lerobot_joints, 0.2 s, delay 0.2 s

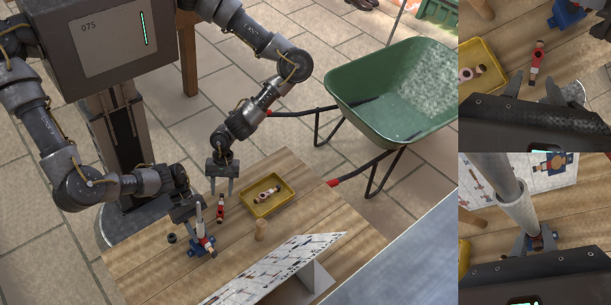R joints 54 3 -116 83 -21 -76 -44, 497 -2 73, 73 0 -68, 0 -100 0, 27. L joints 64 30 -124 109 -23 -45 -74, 398 148 70, 29 -24 -93, -63 -77 0, 46. Torso joints 858. Base. Camera 996 -277 1169, -51 38 -77, 58 81 2
{"right_j1.pos": 54.0, "right_j2.pos": 3.2, "right_j3.pos": -115.7, "right_j4.pos": 82.9, "right_j5.pos": -21.5, "right_j6.pos": -76.1, "right_j7.pos": -43.6, "right_grip.pos": 25, "left_j1.pos": 64.2, "left_j2.pos": 30.5, "left_j3.pos": -124.0, "left_j4.pos": 108.8, "left_j5.pos": -23.2, "left_j6.pos": -44.7, "left_j7.pos": -74.4, "left_grip.pos": 42, "t1.pos": 858.0, "forward.pos": 0.0, "left.pos": 0.0, "turn_left.pos": 0.0}

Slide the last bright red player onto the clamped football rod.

{"right_j1.pos": 61.3, "right_j2.pos": 2.2, "right_j3.pos": -129.0, "right_j4.pos": 86.3, "right_j5.pos": -14.6, "right_j6.pos": -69.0, "right_j7.pos": -42.9, "right_grip.pos": 0, "left_j1.pos": 61.5, "left_j2.pos": 27.7, "left_j3.pos": -123.9, "left_j4.pos": 101.7, "left_j5.pos": -21.0, "left_j6.pos": -41.6, "left_j7.pos": -76.7, "left_grip.pos": 42, "t1.pos": 857.9, "forward.pos": 0.1, "left.pos": 0.0, "turn_left.pos": 0.0}
